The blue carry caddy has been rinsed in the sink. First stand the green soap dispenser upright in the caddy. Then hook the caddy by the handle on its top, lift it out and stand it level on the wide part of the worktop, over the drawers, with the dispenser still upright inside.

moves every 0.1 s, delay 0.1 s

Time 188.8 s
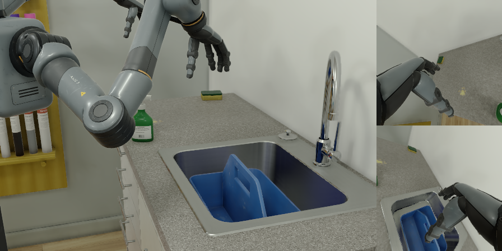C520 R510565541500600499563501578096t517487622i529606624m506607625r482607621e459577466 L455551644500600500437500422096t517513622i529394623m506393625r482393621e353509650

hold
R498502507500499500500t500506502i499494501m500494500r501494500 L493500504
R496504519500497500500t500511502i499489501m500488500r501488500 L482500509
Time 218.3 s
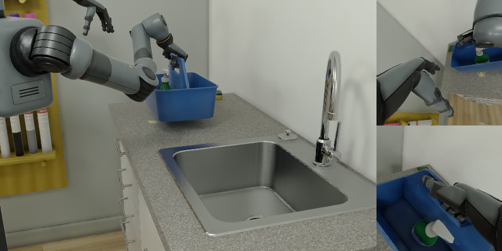C520 R483595668489599506583506555000t594569575i525545565m506540565r487534557e462578566 L413551666500600500437500422096t517513622i529394623m506393625r482393621e309515652

R497514504
R500513500
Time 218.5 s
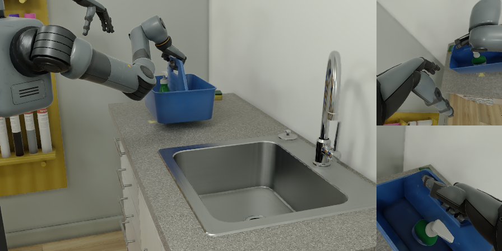C520 R482598670489599506583506556000t594569575i525545565m506540565r487534557e461579567 L413551666500600500437500422096t517513622i529394623m506393625r482393621e309515652

R500511499
R499507499
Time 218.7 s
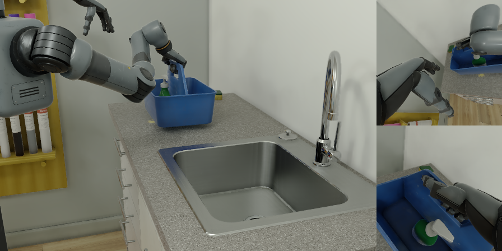C520 R483602670488599507583506555000t594569575i525545565m506540565r487534557e461581566 L414551666500600500437500422096t517513622i529394623m506393625r482393621e309515652

R499506498
R499503499
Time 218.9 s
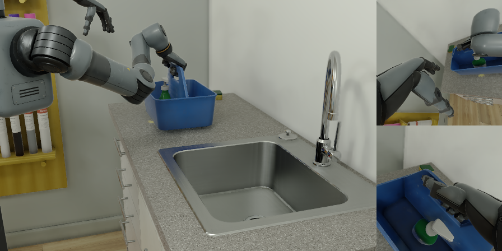C520 R483603670489599507583505555000t594569575i525545565m506540565r487534557e460582566 L413551666500600500437500422096t517513622i529394623m506393625r482393621e309515652

hold
hold
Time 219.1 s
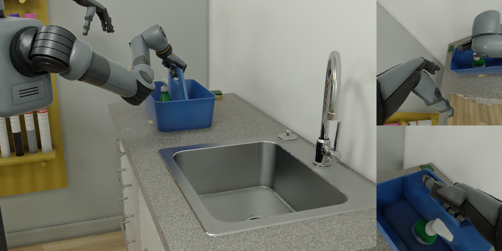C520 R482604670489599508583505556000t594569575i525545565m506540565r487534557e460582565 L413551665500600500437500422096t517513622i529394623m506393625r482393621e309515652

hold
Rt508491499i500498503m500499505r500499505
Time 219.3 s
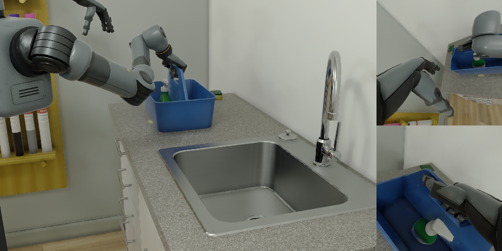C520 R482604669488599508583505556000t594569575i525545565m506540565r487534557e460582565 L413551665500600500437500422096t517513622i529394623m506393625r482393621e309515652

Rt513482496i500499504m500501507r500499506
R499498499t513481495i500501506m500501507r500500507
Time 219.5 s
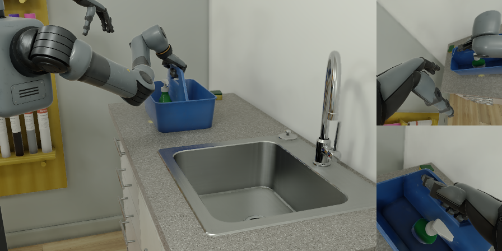C520 R483604669488599508583505555000t598565575i525544567m506539568r487533560e460582565 L413551666500600500437500422096t517513622i529394623m506393625r482393621e309515652

R499501499500499500500t514477493i500501506m500501507r500500507
Rt512475492i500501506m500502507r500501507
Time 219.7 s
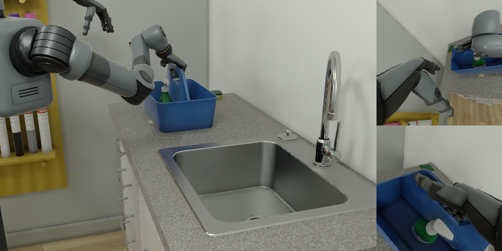C520 R482604669489599508583505556000t609549570i525545572m506540574r488533566e460582565 L413551665500600500437500422096t517513622i529394623m506393625r482393621e309515652

Rt510476491i500502506m500502507r500501507
Rt506480492i500502506m500503507r500502508
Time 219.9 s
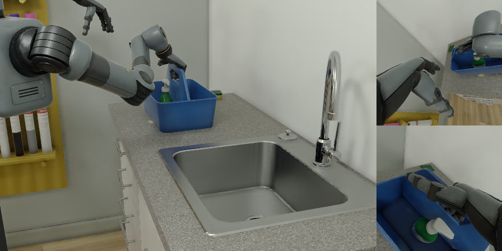C520 R482604669488599508583505556000t617533565i525546575m506542578r488534570e460582565 L413551665500600500437500422096t517513622i529394623m506393625r482393621e309515652

Rt503487494i500503506m500503507r500502508
Rt501494497i500503506m500504507r500503508
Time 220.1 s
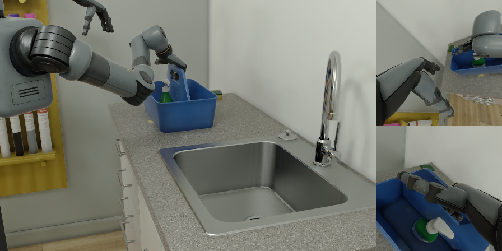C520 R482604669488599508583505556006t619523561i525547579m506543583r488535576e460582565 L413551665500600500437500422096t517513622i529394623m506393625r482393621e309515652

Ri500504506m500504507r500503508
Ri500504506m500504507r500504508
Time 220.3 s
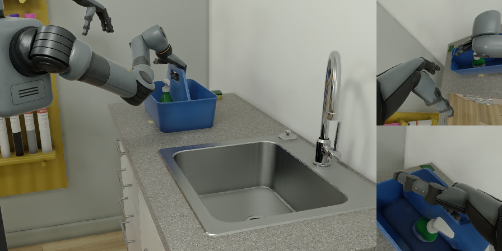C520 R482604669488599508583505556010t619521560i525550583m506546588r488537581e460582565 L413551665500600500437500422096t517513622i529394623m506393625r482393621e309515652

Rt499501500i500504506m500505507r500504507
Ri500505506m500505507r500505507
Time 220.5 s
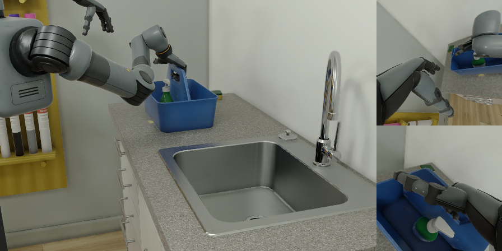C520 R482604669488599508583505556013t619521560i525552587m506549592r487539586e460582565 L413551665500600500437500422096t517513622i529394623m506393625r482393621e309515652

Ri500504505m500506507r500505507
Ri500502504m500506506r500506507
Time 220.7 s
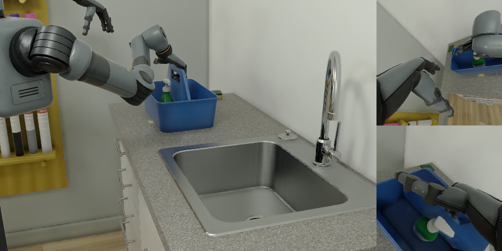C520 R482604669488599508583505556015t618522560i525555591m506552596r487542590e460582565 L413551665500600500437500422096t517513622i529394623m506393625r482393621e309515652

R500499500i500501503m500507506r500506507
R501496500i500500503m500507506r500507507
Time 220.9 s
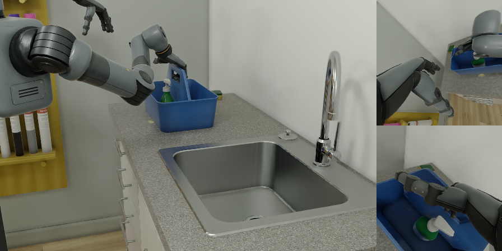C520 R482604669489599508583505556017t618522560i525556593m506554599r487545594e460582565 L413551665500600500437500422096t517513622i529394623m506393625r482393621e309515652

R502495501i500500503m500508506r499507506
R501496500i500500503m500508505r499508506
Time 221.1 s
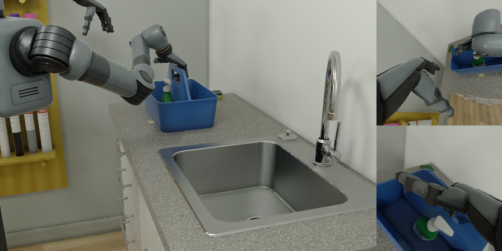C520 R483603669488599508583505556019t618522560i525556595m506559603r487549598e461582565 L413551665500600500437500422096t517513622i529394623m506393625r482393621e309515652

Ri500501503m500508505r499508506
Ri500501503m500509505r499508505
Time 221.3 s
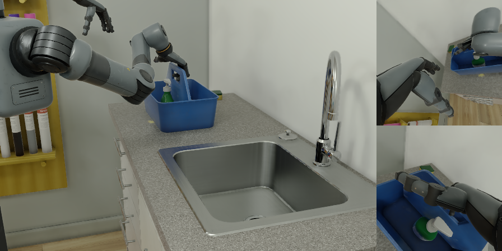C520 R483603669488599508583505556022t618522560i525556597m506564606r486554602e461581566 L413551665500600500437500422096t517513622i529394623m506393625r482393621e309515652

Ri500501503m500509504r499509505
Ri500501503m500510504r499509504
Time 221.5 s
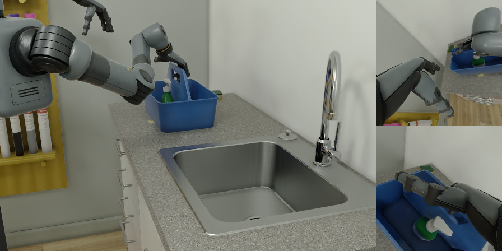C520 R483602669488599508583505556026t618522560i525557599m506572610r486561606e461581565 L413551665500600500437500422096t517513622i529394623m506393625r482393621e309515652

Ri500501503m500510503r499510504
R501500500i500501503m500510503r499510504
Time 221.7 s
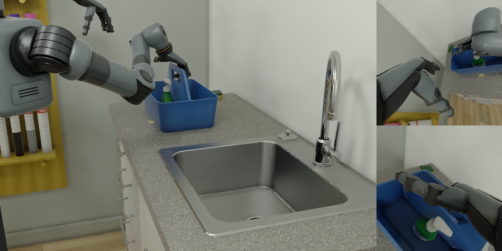C520 R483602669488599508583505556029t618522560i525558601m506578613r485567609e461581565 L413551665500600500437500422096t517513622i529394623m506393625r482393621e309515652

R502500500i500501503m500508503r499510503
R501500500i500501503m500506502r499509503
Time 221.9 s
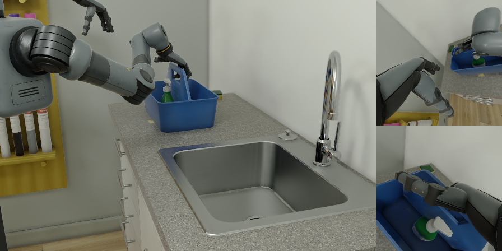C520 R483603669488599508583505556032t618522560i525558603m506583614r485572611e461581566 L413551665500600500437500422096t517513622i529394623m506393625r482393621e309515652

Ri500502503m500504502r499507502
Ri500502503m500504502r500505502
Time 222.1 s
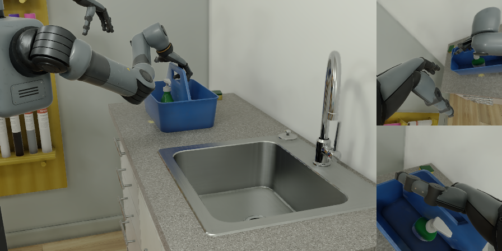C520 R483603669488599508583505556034t618522560i525559605m506587616r484579613e461581566 L413551665500600500437500422096t517513622i529394623m506393625r482393621e309515652

Ri500502503m500503502r500504502
R500496500i500502503m500503502r500503502
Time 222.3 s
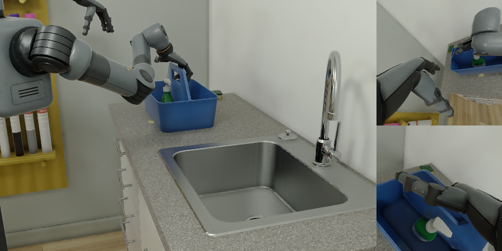C520 R483603669488599508583505556036t618522560i525560607m506589617r484581614e461581566 L413551665500600500437500422096t517513622i529394623m506393625r482393621e309515652

R500493500i500502503m500503502r500503502
R504494503i500502503m500503502r500503502
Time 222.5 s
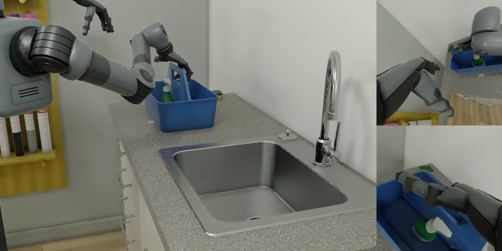C520 R483602670488599508583505556037t618522560i525561609m506590618r484583615e461581566 L413551665500600500437500422096t517513622i529394623m506393625r482393621e309515652

R508496506i500502503m500503502r500503502
R509497508i500502503m500503502r500503502
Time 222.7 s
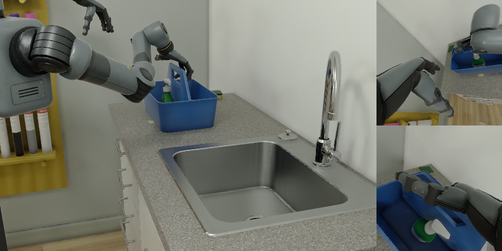C520 R484601670488599508583505556039t618522560i525563611m506593620r484585617e461580566 L413551665500600500437500422096t517513622i529394623m506393625r482393621e309515652

R509496507i500502503m500503502r500504502
R507488505i500502503m500504502r500504501
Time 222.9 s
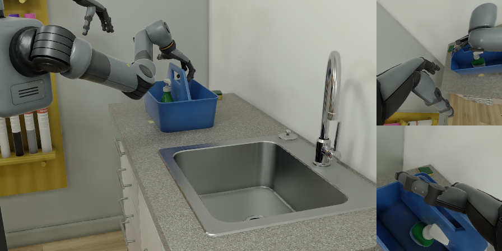C520 R487600672488599507583505556041t618522560i525565613m506595621r484588618e461577569 L413551665500600500437500422096t517513622i529394623m506393625r482393621e309515652

R506479502i500503503m500504501r500504501e505485505
R506468499500500500500m500504501r500504501
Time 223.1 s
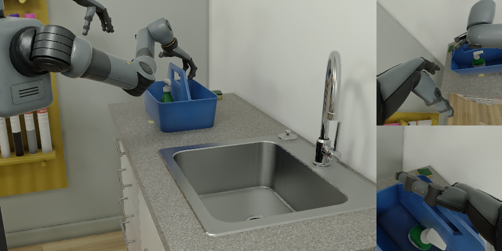C520 R488597673488599508583506556043t618522560i526566615m506597622r484590619e461576569 L413551666500600500437500422096t517513622i529394623m506393625r482393621e309515652

R506460497i500503502m500504501r500504501
R506457496i500503502m500504501r500504501
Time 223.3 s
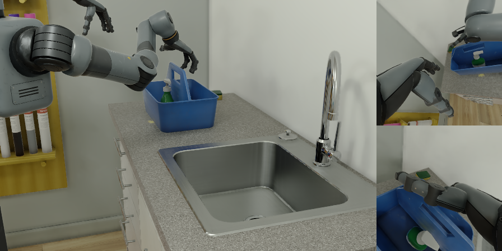C520 R489590673488599507583506556045t618522560i526567616m506600623r483593620e462572570 L413551665500600500437500422096t517513622i529394623m506393625r482393621e309515652

R504457496i500503502m500504501r500504501
R497458492i500503502m500504501r500504501
